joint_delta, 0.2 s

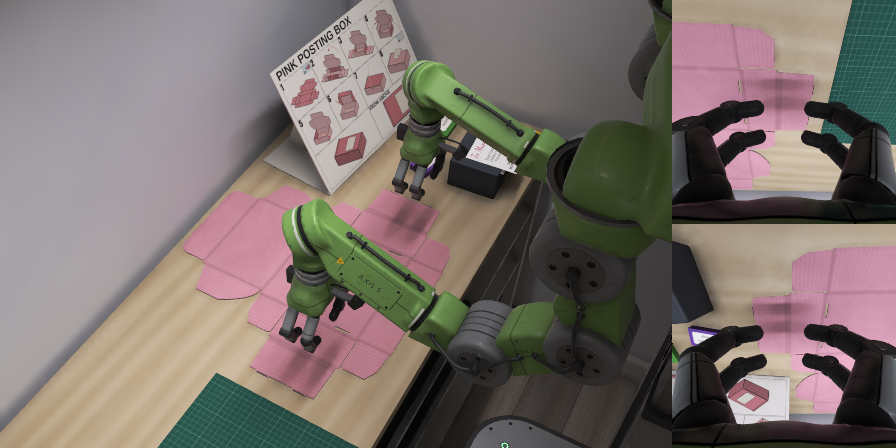R joints 0 -21 63 67 53 -139 -37, 464 -199 127, 0 -1 -100, 0 100 -1, 40, tips 18 -28 131, 18 28 131, -18 28 131, -18 -28 131. L joints 0 -14 49 77 61 -149 -29, 465 201 127, 0 0 -100, 0 100 0, 39, tips 18 27 131, 18 -28 130, -18 -28 130, -18 28 130. Torso joints 785. Base. Camera 24 890 1287, 34 -58 -74, -87 -50 0

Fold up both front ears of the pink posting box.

R500499500501500500500501i500500500m500500500r500500500 L500499500501500500500501t500500500i500499500m500499500r500500500 B500500500
